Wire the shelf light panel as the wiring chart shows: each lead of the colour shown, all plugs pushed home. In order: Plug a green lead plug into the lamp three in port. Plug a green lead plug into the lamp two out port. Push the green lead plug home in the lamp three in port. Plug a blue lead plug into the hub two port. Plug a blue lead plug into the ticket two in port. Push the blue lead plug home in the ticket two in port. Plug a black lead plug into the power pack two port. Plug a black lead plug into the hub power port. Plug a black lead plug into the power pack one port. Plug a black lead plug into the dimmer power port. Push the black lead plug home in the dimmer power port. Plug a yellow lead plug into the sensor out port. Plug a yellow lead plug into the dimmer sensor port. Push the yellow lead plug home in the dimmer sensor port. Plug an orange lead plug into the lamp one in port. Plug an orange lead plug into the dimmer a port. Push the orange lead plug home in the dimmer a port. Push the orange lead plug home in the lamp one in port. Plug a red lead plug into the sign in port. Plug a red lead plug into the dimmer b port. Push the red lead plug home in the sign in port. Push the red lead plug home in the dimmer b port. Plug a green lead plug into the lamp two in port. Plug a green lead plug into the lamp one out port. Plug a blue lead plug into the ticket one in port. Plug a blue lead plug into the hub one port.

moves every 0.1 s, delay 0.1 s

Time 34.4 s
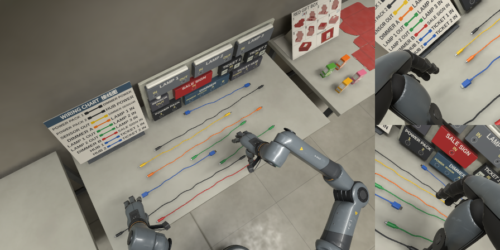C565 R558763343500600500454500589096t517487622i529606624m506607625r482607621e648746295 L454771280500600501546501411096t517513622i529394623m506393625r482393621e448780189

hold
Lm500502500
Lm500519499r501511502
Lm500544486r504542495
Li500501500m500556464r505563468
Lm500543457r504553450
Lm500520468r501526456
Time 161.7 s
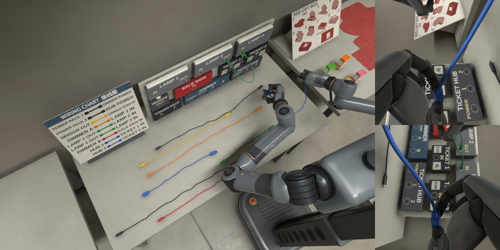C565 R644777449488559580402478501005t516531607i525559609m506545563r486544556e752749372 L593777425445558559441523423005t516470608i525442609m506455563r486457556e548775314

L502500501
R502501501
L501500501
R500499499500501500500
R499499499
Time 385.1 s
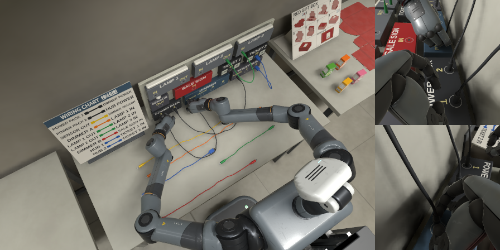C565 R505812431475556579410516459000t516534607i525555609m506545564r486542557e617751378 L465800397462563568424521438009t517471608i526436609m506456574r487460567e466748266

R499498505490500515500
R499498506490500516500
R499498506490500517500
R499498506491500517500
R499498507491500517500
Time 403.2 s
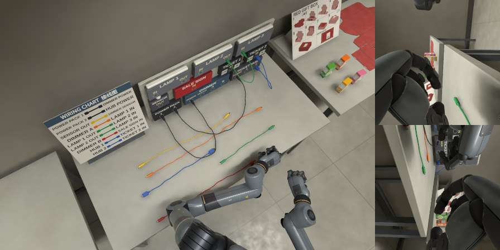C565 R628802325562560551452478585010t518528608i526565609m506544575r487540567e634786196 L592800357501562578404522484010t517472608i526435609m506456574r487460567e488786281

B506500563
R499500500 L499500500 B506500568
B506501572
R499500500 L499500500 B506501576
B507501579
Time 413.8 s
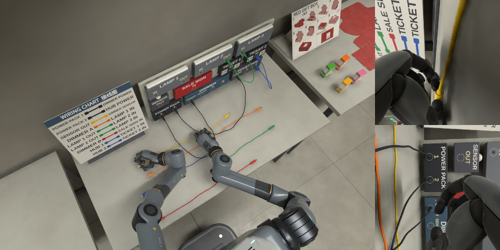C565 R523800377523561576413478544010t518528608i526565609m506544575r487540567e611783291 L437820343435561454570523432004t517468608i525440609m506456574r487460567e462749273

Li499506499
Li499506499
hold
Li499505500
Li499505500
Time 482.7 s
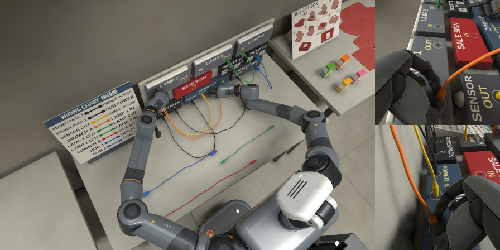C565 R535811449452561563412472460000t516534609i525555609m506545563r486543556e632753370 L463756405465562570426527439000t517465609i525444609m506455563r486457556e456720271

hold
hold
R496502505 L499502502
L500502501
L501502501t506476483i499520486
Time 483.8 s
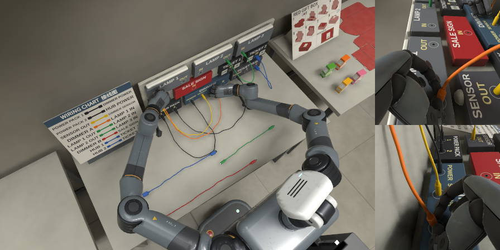C565 R535811450455561565411478460000t517534609i525555609m506545564r486543556e632751371 L463756405462563568425522437000t517465609i525444610m506455562r486456555e456714273

R498502501 Lt506474481i498522484
R499502500
hold
hold
hold
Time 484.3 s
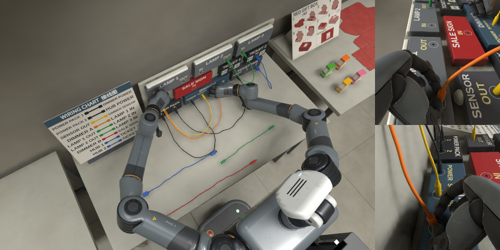C565 R535811450455561565411478460000t516534609i525555610m506545564r486543556e632751371 L463756405462563568425522437000t516465609i525444610m506455563r486457556e456714272

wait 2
Rt503515491i499489493 Lt504486492i499512493
Rt500499500i500499500 Lt501500500i500501500
Ri500501500 Lt500501500i500499500
R499502500t500498500i500502500 Lt500502500i500498500
Rt500498500i500503500 Lt500502500i500497500
Rt500497500i500504500 Lt500503500i500497500
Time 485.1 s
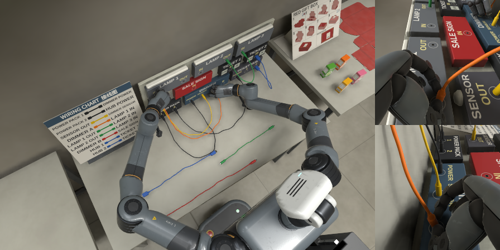C565 R534811450455561565411478460001t516533609i525556609m506545563r486543556e632751371 L463756405462563568425522437001t516467609i525443610m506455563r486457556e456714272

Rt501492500i501508500m500499504r500499504 Lt501508499i501493499m500501504r500502504
Rm500500506r500499505 Lt502507499m500502507r500501505
Rt501497499m500500506r500499505 Lt501503499m500502507r500501505
Rt500502499m500500506r500499505 Li500499500m500500507r500501505
Rm500500505r500499505 Lt500498500r500501505
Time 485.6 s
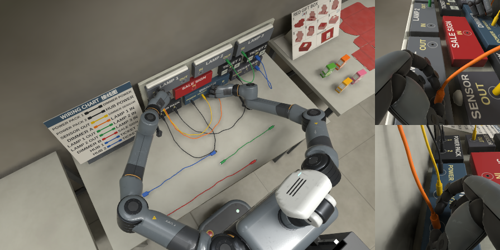C565 R534811450455561565411478460012t517526608i525564609m506544570r487541562e632751371 L463756405462563568425522437010t517473608i526436609m506457570r487458562e456714272

Rm500499504r500499504 Lm500499504r500501504
Lm500500502
hold
Rm500500501
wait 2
L500499500
hold
L500499499
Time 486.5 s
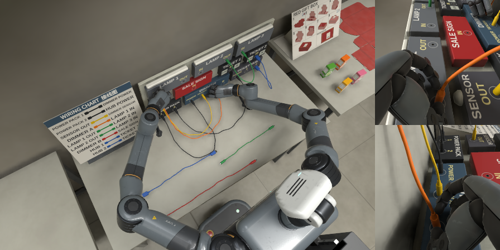C565 R534811450455561565411478460009t517528607i526564609m506543575r487540566e632751371 L463756405462563568425522437009t517472608i526436609m506456575r487459566e456714273

hold
hold
R502501497 L500501499501501501500
R504501495 L501502497502501501500
R504501495 L501502496
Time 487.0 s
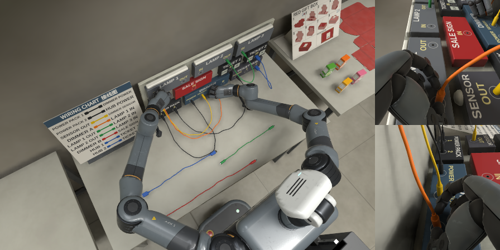C565 R535812449455561565411478460009t517528607i526564609m506543575r487540566e633751371 L463756405462562569424522438009t517472608i526436609m506456575r487459566e456714272

R503500496 L501501497
hold
hold
R500500500
Rt500504500i499494499 Lt500496500i499505500
hold
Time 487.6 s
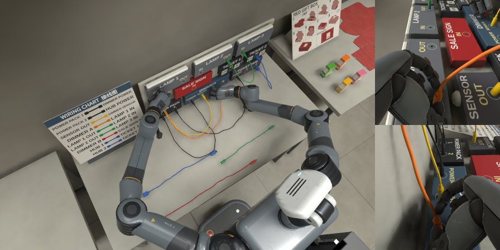C565 R536812448455561565411478460009t517528607i526564609m506543575r487540566e635752370 L463757404462561569424522438009t517472608i526436609m506456575r487459566e455716271

Lt500496500i499505500
Rt500502500i499495500 Li499505500
Ri499496500 Li499505500
Rt500502500i499495500 Lt500498500i500503500
Rt501500499i500499499 Lt501498498i500503497m500500499
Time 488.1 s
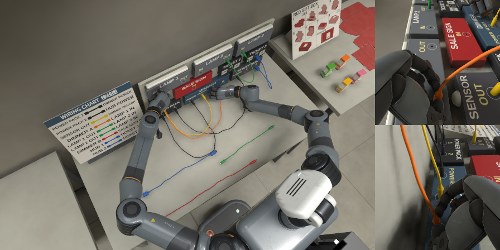C565 R536812448455561565411478460002t517532608i525557609m506543575r487540566e635752370 L463757404462561569424522438001t517468608i525443610m506456575r487459566e455716271

Rt501505497i500496497m500500497r500500498 Lt501494496i500506495m500500497r500500497
Rt502509495i500492494r500500497 Lt501491495i499509494
Rm500500497 Lm500500497r500500497
Rt501510496i499490495m500500497r500500497 Lt502490496i499510495m500500497r500500497
Rm500500497r500500497 Lm500500497
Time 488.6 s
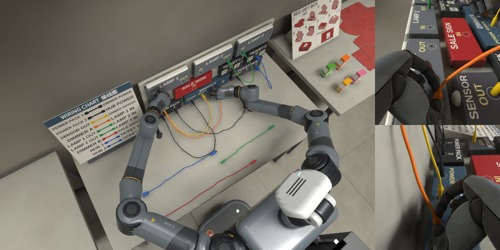C565 R536812448455561565411478460000t517533607i525556608m506544572r487540564e635752370 L463757404462561569424522438000t517466606i525444608m506456572r487459563e455716271

Rm500500497 Lm500500497r500500497
Rt502510496i499490494m500500497r500500497 Li499510494m500500497r500500497
Rm500500497
Lm500500497r500499497
Rt503510496m500500497r500501498
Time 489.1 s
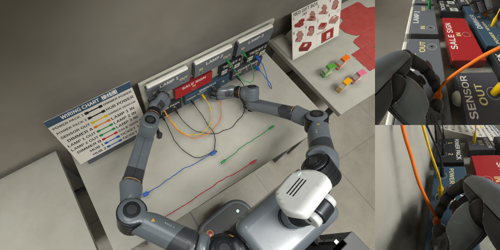C565 R536812448455561565411478460000t516533607i525555609m506544567r487540559e635752370 L463757404462561569424522438000t516466607i525444609m506456567r487459559e455716271

R500498500 L500499500
L500498500m500499498r500499499
R499498501m500501498r500501499
hold
hold
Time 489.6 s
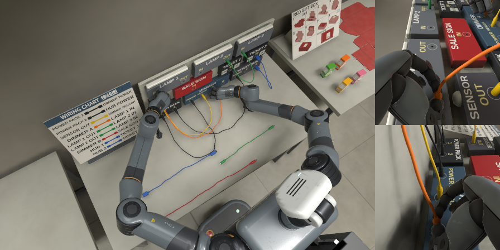C565 R536812448455561565411478460000t517533607i525555609m506544564r487542557e635751370 L464757404462561569424522438000t516466607i525444609m506455564r486458556e455716271

R500500500
hold
hold
hold
hold
hold
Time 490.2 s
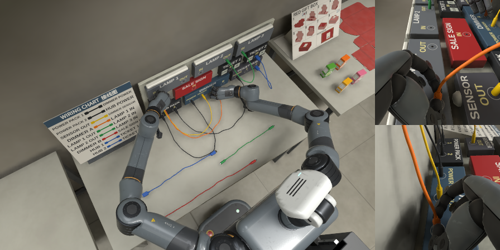C565 R536811448455561565411478460000t517533607i525555609m506545563r487542557e635751370 L464757404462561569424522438000t516466607i525444609m506455564r486457556e455716271

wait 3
R499500502t503512495i499487492m500500501r500501500 L499500502t503488495i499513492
R499500503t504519490i499481486 L498500503t505481490i499519486r500500501
R498500504t504523488i498479483 Lt505477488i498521484
R498501505500500499500t505524487i499477482 L497501504499500501500t505476487i498522483
R497501505504500493500 L497501505496500507500r500500499
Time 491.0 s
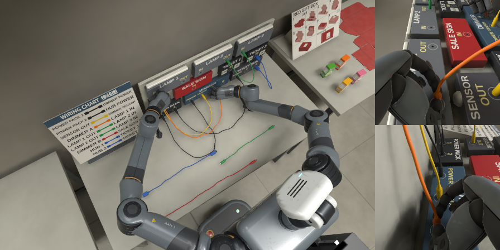C565 R536811448455561565411478460000t516534607i525555609m506545564r486543557e634751370 L463756404462561569424522438000t516466607i525444609m506455564r486457557e456716271

R497501505508500487500m500500499 L498500506492500513500
R497501505510500484500 L498500506490500516500
R497502505510500483500 L498500505490500517500
R496501505510500484500 L497500504490500517500
R497501505508501486500 L497499504491499514500
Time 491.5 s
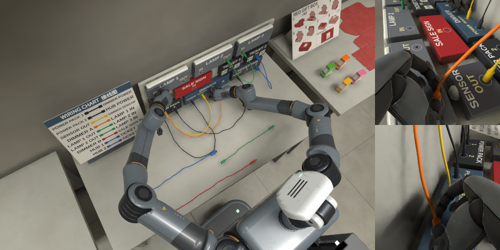C565 R536812448470560575409507458000t516533607i525555609m506545563r486543557e633744374 L463757404447560560422493438000t515466607i525445609m506455564r486458556e462698279

R498501506501501497500 L497499504498499503500
R499500506494500509500 L497499504505500491500
R499500507491500515500 L496500503509500485500t508477486i498523481
R498500507490500516500 L496500504510500484500
R498500507490500517500 L497500504510500484500
